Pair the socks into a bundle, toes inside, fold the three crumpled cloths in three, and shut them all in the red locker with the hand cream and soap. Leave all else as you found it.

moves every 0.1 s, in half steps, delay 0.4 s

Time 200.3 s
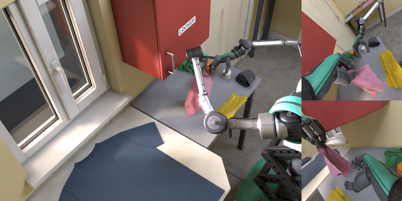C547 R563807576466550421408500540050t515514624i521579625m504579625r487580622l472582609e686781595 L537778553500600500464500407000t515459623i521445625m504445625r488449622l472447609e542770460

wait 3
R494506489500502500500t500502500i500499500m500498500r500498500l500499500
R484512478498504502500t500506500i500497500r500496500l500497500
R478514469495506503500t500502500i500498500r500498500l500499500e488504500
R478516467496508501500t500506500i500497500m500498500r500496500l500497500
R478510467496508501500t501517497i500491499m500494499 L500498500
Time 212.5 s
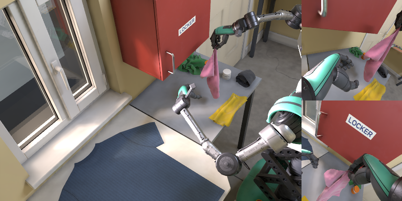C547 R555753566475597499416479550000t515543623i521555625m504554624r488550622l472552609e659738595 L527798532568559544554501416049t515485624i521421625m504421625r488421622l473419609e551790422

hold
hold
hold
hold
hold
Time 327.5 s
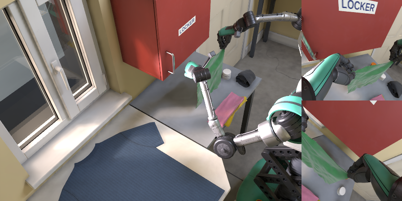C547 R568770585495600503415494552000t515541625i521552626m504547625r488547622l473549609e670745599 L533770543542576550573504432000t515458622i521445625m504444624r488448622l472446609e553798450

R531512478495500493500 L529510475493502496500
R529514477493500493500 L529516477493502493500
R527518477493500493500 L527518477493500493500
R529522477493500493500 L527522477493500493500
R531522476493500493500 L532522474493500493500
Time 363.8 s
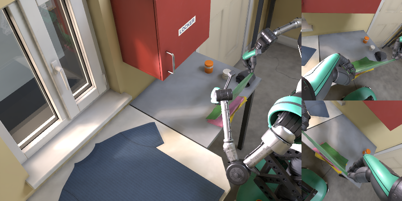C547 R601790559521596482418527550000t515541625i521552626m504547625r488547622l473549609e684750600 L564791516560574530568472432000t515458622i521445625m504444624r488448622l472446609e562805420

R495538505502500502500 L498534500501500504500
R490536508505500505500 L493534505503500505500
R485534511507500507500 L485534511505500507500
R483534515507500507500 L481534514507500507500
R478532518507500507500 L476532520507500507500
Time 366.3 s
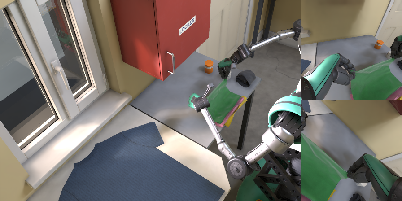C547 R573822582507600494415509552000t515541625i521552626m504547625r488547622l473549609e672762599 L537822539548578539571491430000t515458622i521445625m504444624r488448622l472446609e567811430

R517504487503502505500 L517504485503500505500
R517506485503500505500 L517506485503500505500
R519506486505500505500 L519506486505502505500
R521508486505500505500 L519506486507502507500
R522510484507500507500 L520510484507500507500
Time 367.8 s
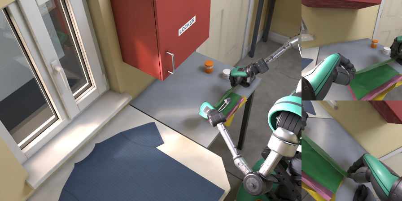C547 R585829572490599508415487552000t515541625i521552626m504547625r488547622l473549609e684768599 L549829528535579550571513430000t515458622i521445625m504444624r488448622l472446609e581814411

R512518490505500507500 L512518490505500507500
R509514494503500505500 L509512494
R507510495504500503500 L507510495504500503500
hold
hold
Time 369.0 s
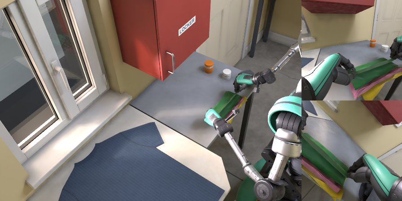C547 R590836568481597516417476550000t515541625i521552626m504547625r488547622l473549609e687773598 L554836524528578556569524432000t515458622i521445625m504444624r488448622l472446609e591813403

R510506492503500505500 L510506492503500505500
R510506492503500505500 L509506494503500505500
R509506494503500505500 L507504493504500503500
R507504495504500503500 L505502495504500503500
hold
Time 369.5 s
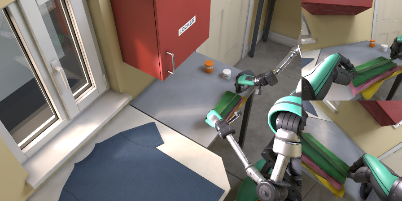C547 R592837567478596517418473550000t515541625i521552626m504547625r488547622l473549609e688774598 L556837523526577558568527432000t515458622i521445625m504444624r488448622l472446609e593813401

hold
L500500500
hold
Rm500497499
R502498500t500509496i500495498m500500499r500503500l499502500 L502500498
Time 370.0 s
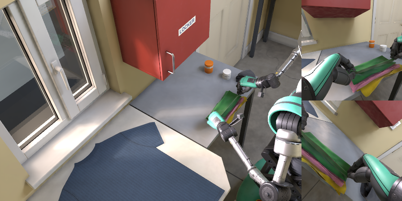C547 R593838565476595520418469549000t515541625i521552626m504547625r488547622l473549609e688775597 L557838522524577560568531433000t515458622i521445625m504444624r488448622l472446609e595812399

Rt500505498i500497499m500503500r500504500l499503500 L502498498
R504498499t500496499i500508501m500510500r500508500l499508500 L503498496t501500500i500501499m500499500r500498500l500498500
R504498499t499500499i500501499m500506500r500505500l500504500 L503498495t501505502i500497500m500497501r500494500l500494500
R507498497t499494499i500507499m500510500r500508500l500506500 L503496495t500511502i500493500m500494501r500491500l500492500
R507496497t500498500i500501499m500503500r500503500 L503496495t500510502i500494501m500496501
R507496497t500493500i500507500m500507500r500508500l501507500 L503496495t500510501i500493501m500493501r500492500l500492500
R507496497t500497500i500502500m500502500r500504500 L503496495t500504501i500497501m500497501r500496500l501495500
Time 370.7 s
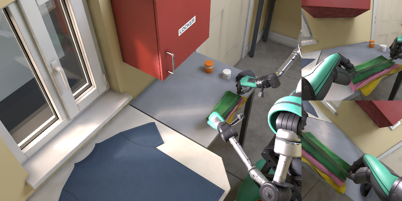C547 R594837565476595520418469549000t515540625i521555627m504553625r488552621l472554609e689775597 L558838521524577560568531433000t515458622i521445625m504444624r488447622l472445609e595812398

R507498497t500492500i500507500m500507500r500509500l500508500 L503498495t500506500i500494500m500494500r500493500l501492500
R506498499t500497500i500502500m500502500r500502500l500503500 L503498495t500502500i500498500m500499500r500498500l500497500
R504498499t500493500i500507500m500507500r500507500l500507500 L503498495t500506500i500494500m500494500r500494500l500493500
R504498499t500498500i500502500m500502500r500502500l500503500 L503496496t500502500i500499500m500498500r500499500l500499500
R505498497t500493500i500507500m500507500r500507500l500508500 L502498498t500507500i500494500m500493500r500493500l500494500
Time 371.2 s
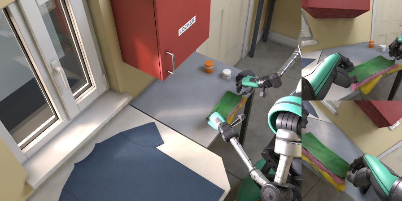C547 R596837565476595520418469549011t515534624i521560625m504560625r488561621l473562609e690775597 L558837520524577560568531433019t515470625i521436626m504436626r488436622l472434609e596810397

Rt500492500i500508500m500507500r500507500l500508500 L502498498i500495500r500495500
hold
hold
hold
hold
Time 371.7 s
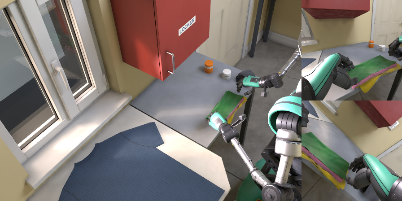C547 R597836564476595520418469549027t515526624i521568625m504568625r488569621l472571610e691775597 L559837519524577560568531433032t515477624i521430625m504429625r487429622l472427610e596810396

L496490499502498498500
L490480498505496497500
L486470499509496496500
L482464498511494496500
L480460498511492494500
L478458498514492493500
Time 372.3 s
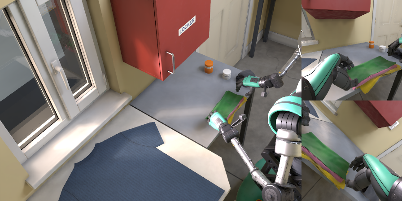C547 R597836564476595520418469549038t515520624i521574625m504573625r488574621l473576609e691775597 L559835519524576561569531434038t515480624i521427626m504427626r487426622l472425609e596810395

L476456499516492493500e504504503
L474456497518490493500
L472454496518490491500
L471454494520488490500
L467452493522486490500
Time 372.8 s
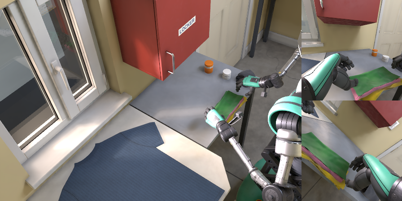C547 R597836564476595520418469549038t515520624i521574625m504573625r488574621l473576609e691775597 L553825519524567570574534442038t515480624i521427626m504427626r487426622l472425609e596809395

L465450493523486488500
L464448495525486489500
L462448494527486489500
L463446492527484487500
L463446492527484487500
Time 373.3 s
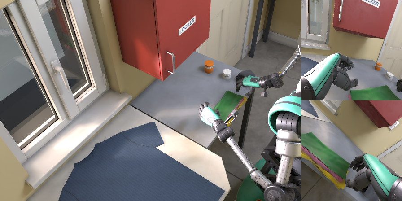C547 R597836564476595520418469549038t515520624i521574625m504573625r488574621l473576609e691775597 L545812518521551583583536457038t515480624i521427626m504427626r487426622l472425609e598810396

L462446494527484487500
L462446496527484487500
L462446496525484489500
L464446499525484489500
L464444499527486487500
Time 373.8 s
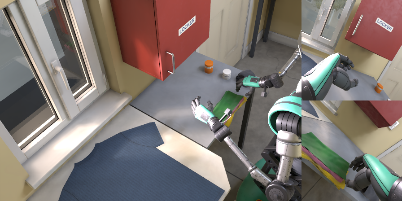C547 R597836564476595520418469549038t515520624i521574625m504573625r488574621l473576609e691775597 L534796517513527595592533478038t515480624i521427626m504427626r487426622l472425609e601816402

L461442500527484487500e503524578
L457438501529482488500e493518576
L454434503529482486500e485512576
L456432505529482486500e481508582
L456434505529482488500e484504589
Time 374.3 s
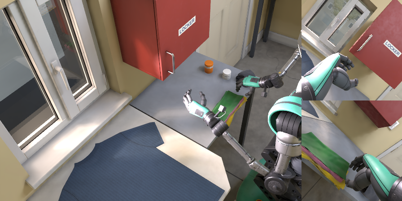C547 R597836564476595520418469549038t515520624i521574625m504573625r488574621l473576609e691775597 L523780517501502600597524498038t515480624i521427626m504427626r487426622l472425609e605824419

L460442504527484487500e485500585
L466448505525486489500e485496574
L473458505518488491500e486494558
L481468502513492495500e488492540
L490482500507496495500e494496521
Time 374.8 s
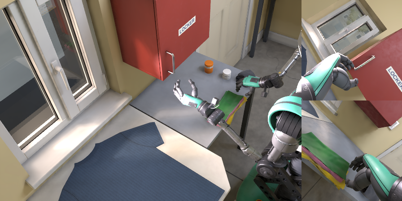C547 R597836564476595520418469549038t515520624i521574625m504573625r488574621l473576609e691775597 L511762518484476596598509519038t515480624i521427626m504427626r487426622l472425609e602827440

L496494499502498498500
L500500500
hold
L500500502t500499500i500501500m500501500r500501500
L496494509
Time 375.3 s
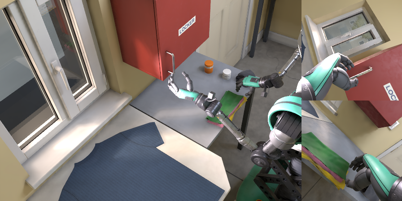C547 R597836564476595520418469549038t515520624i521574625m504573625r488574621l473576609e691775597 L505753519475466591596500526038t515480624i521427626m504427626r487426622l472425609e598826454

L494490517l500501500e484496507
L491488525i500501500e476494505
L490484531t500499500m500501500r500501500e472490509
L487482532i500501500e469488512
L487484534r500501500l500501500e469488512
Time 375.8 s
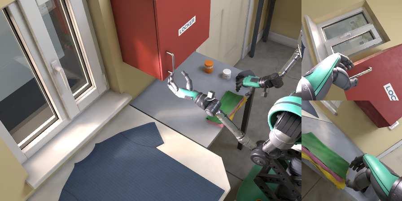C547 R597836564476595520418469549038t515520624i521574625m504573625r488574621l473576609e691775597 L504753521475466591596500527037t515479624i521427626m504427625r488427622l472425609e598826455

L487484532t500495499i500503499m500502499r500501500e469490510
L490486529t500498500i500501500m500501500r500501500l500501500e472490507
L492490521t500496500i500502500m500501500r500501500e479492502
L496492511t500502500i500499500m500499500e485494501
L499496506t500501500m500501500e492496500
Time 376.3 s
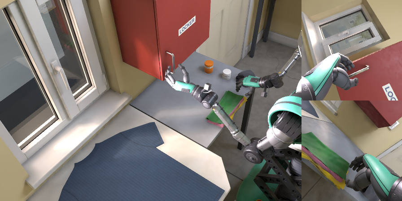C547 R597836564476595520418469549038t515520624i521574625m504573625r488574621l473576609e691775597 L501749529475466591596500527035t515478624i521428625m504428625r488428622l472426609e590823457

Lm500501500
Lm500501500
Lt500498500i500502500m500502500r500503500l500502500
Lt500497500i500501500m500501500l500503500
L500498498t501485497i500507499m500504499
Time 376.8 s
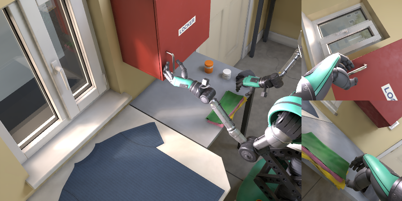C547 R597836564476595520418469549038t515520624i521574625m504573625r488574621l473576609e691775597 L500747534475466591596500527032t515476624i521429625m504430625r488429622l472427609e585821459

Lt500499500i500502500m500501500
Lt501491498i500505499m500503499
Lt500507502i500499501m500499501
Lt500502501i500500501m500502500r500503500l500503500
Lt500502501m500500501
Lt501490497i500505498m500503499
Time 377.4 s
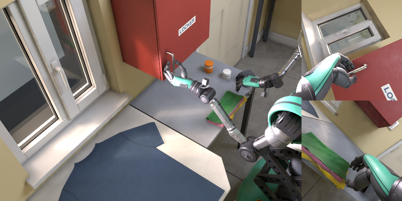C547 R597836564476595520418469549038t515520624i521574625m504573625r488574621l473576609e691775597 L500747533475466591596500527019t515467623i521434625m504433625r488432621l472429610e585821458

Lt500498500i500502500m500501500
Lt500492498i500505499m500503499r500503500l500503500
Lt499503502i500501501m500503501
Lt500491497i500505498m500503499
Lt502480492i499510496m500506498r500504500l501504500
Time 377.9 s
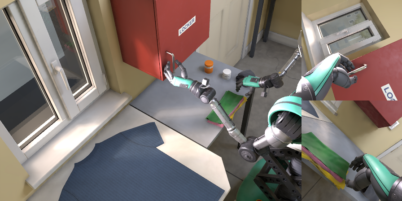C547 R597836564476595520418469549038t515520624i521574625m504573625r488574621l473576609e691775597 L500747533475466591596500527019t516469624i521435625m504434625r488435621l472432610e585821458

Lt503476490i499513496m500507497r500503500
Lt504472486i499513495m500508497r500504500l500505500
Lt504471485i499516494m500506498
Li500517492m500505498r500502500
Lt504474486i500518492r500503500l500502500
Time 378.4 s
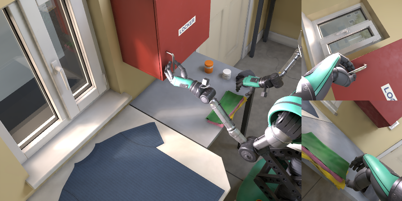C547 R597836564476595520418469549038t515520624i521574625m504573625r488574621l473576609e691775597 L500746534475466591596500527006t515462622i521442623m504439624r488438621l472435610e585821458

Lt504473485i500519492m501504499r500503500l500503500
Lr500503500
Lr500502500
Lt504471484m500503500r500502500l501502500
Lm500503499
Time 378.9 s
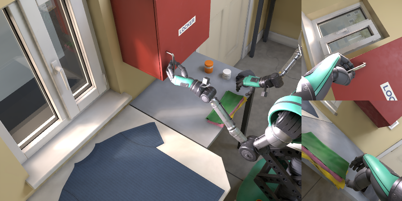C547 R597836565476595520419469549038t515520624i521574625m504573625r488574621l473576609e691775597 L501747535475466591596500526000t516455621i522444623m504448621r488443622l472441610e585821459

Lt505470483i493515493
Li493516493m500503499r500502500l500502500
hold
L500498488
L504500489t507470483i497518491m500504498e499504485
L511500488e498504481
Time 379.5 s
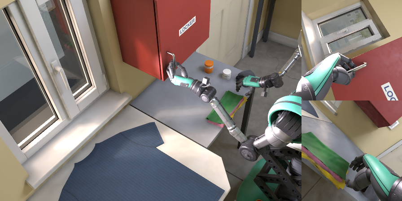C547 R597836565476595519419469549038t515520624i521574625m504573625r488574621l473576609e691775597 L501747535475466591596499526000t516455621i527448623m505450621r488447622l473445610e586821459

L515500489t507472484i498519490e502504482
L517500489i498520490r500501500l500501500e504506482
L519500487i498518492l501503499e504506478
L521500486t505471482m500505498e503506474
L524500484500498500500i498519491l500502499e502506470
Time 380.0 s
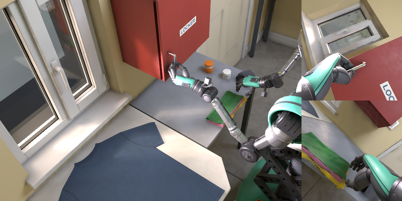C547 R597836564476595520418469549038t515520624i521574625m504573625r488574621l473576609e691775597 L503746534475466591596500527000t515453621i521446624m504450622r488448622l473446610e586821458

L526500483e502506468
L528500483e502504468
L528502483500498498500e503504466
L529502486i501521490r500501500e502504468
L531502486500496500500e504504468
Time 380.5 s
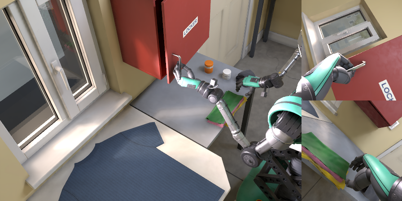C547 R597836564476595520418469549038t515520624i521574625m504573625r488574621l473576609e691775597 L509746531474466590596500528000t514451620i520446625m504450622r488449622l473447609e587823452

L533502486l499502500e506502471
L533500486502498498500e508502473
L533500488502498498500e514504482
L533502488500496498500e520506492
L535502491i500520490e518506491
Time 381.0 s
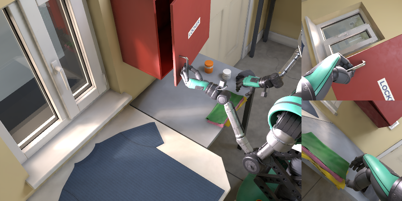C547 R597836564476595520418469549038t515520624i521574625m504573625r488574621l473576609e691775597 L517746527472466590595501530000t514451620i520445625m504450622r488450622l473447609e587824444

L535500491502496498500l499502500e518506489
L532500492e515504489
L526500493502498500500l498501499e514502493
L519500496l498501499e513504497
L511500498e510502502
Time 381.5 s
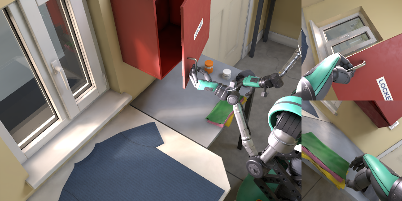C547 R597836564476595520418469549038t515520624i521574625m504573625r488574621l473576609e691775597 L526746524469467589594500533000t514451620i520446625m504450622r488450622l472447610e591825439

Lt506472483l498502500e506502501
hold
Ll497502500
Lt505478488i499515493m501504498l498501500
Lt501492496i500505498m500502499l499500500
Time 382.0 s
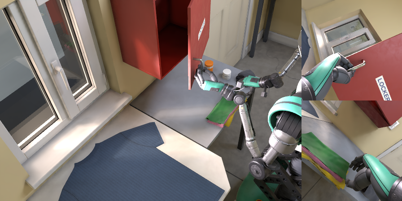C547 R597836564476595520418469549038t515520624i521574625m504573625r488574621l473576609e691775597 L532746523468466588594501535000t514451620i520446624m504450622r488450622l472447610e594826438

L500500500502502498500t500501500i501500500m500499500l500499500
L500500498504506499500i501499500m500499500r500498500l500498500
L500498498504508499500i500501500r500499500l500500499
L500498498504510501500i499500500m500499500r500498500l499499500
L501496496504512503500t500502500i500498500m500497500r500497500l500498500
L499498496506512501500t500512502i500492500m500490501r500492499l499486500
L501500496506514501500t500509502i500498500m500494502r500492500l500493499
L501500494504516501500t500513503i500494500m500491502r500490500l501493499
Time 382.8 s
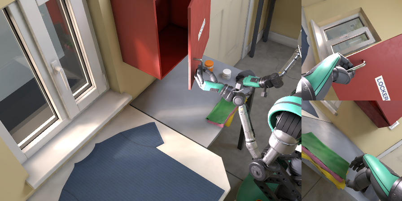C547 R597836564476595520418469549038t515520624i521574625m504573625r488574621l473576609e691775597 L532746523471465589595500531000t514453621i521443625m504449623r488449621l473445610e593826436

L502500490504520501500i500498500m500496502l500498500
L503500486506522499500t501511501i500493500m500492501r500492500l500493500e483480442
L504502482506526499500t501504500i500499500m500498500r500498500l499498500
L504502480508526500500t500507500i500495500m500494500r500495500l500495500
L504504478508524502500t500503500i500499500m500498500r500498500l500498500
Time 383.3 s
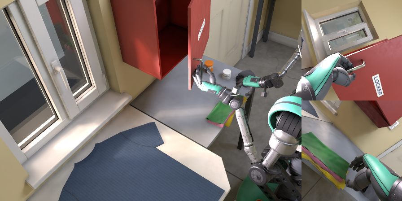C547 R597836564476595520418469549038t515520624i521574625m504573625r488574621l473576609e691775597 L532746522482461590598500519008t514463623i520439625m504440624r488440621l473436609e591824429

L502502480508520502500t500505500i500496500m500495500r500495500l500496500
L500502480507514504500t500502500i500498500m501498500r500498500l500498500
L497504477507506507500
L491506474505502513500i500501500m500501500r500501500l500501500
L486508471506500522500l500501500
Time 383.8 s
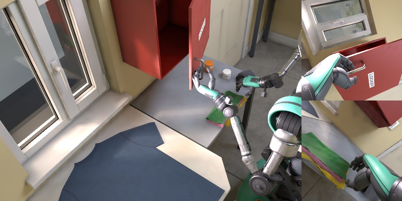C547 R597836564476595520418469549038t515520624i521574625m504573625r488574621l473576609e691775597 L534746517502455589600499497026t515474624i521432625m503432625r488432621l473430609e588818413

L480510467504498529500t500499500
L479512465503498533500t500495500i500502500m500501500r500501500l500501500
L479512465503498537500t500499500m500501500r500501500
L478510467503498537500t500497500i500502500l500501500
L479510473503498535500t501491498i500506499m500503499r500502500l500502500
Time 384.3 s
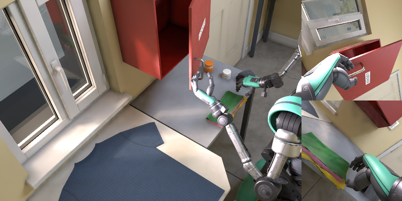C547 R597836564476595520418469549038t515520624i521574625m504573625r488574621l473576609e691775597 L532747510513450586599510490030t515476624i521431625m504431625r488431621l473429609e591816406

L478508479503498533500t500499500i500501500m500501500e487510524
L477508483504498531500t500495499i500503499m500502500l500502500e482510529
L474508489504498531500t500503501i500499500m500499500
L471508492504498531500t500502501m500501500r500501500l500501500
L468506496504498531500t500499500i501500500l500501500
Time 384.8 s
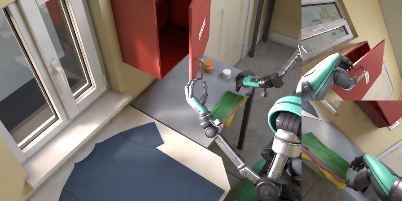C547 R597836564476595520418469549038t515520624i521574625m504573625r488574621l473576609e691775597 L527751502528455585591542493023t515471624i521435625m504433625r488432621l473430609e591815406

L467506500504498531500t500501501i500500501l500502500
L467506503504500531500t500497499i500501500r500502500
L468504506504500529500t501491497i500504499m500502499l500502500
L470502508502498529500t500499500i500501500m501500500
L473500511502498529500t500495499i500503500m500501500r500501500
